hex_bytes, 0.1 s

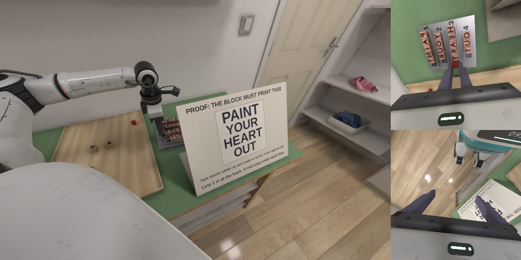R 273 87 62, 0 100 0, -83 0 56, 128. L -155 405 439, -3 99 13, 30 13 -95, 19. Base. Head 34 43. Camera 464, 0 68 74, 100 0 0

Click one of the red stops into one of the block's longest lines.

8008008008008008000008058098248047F3803FFF800800800800800
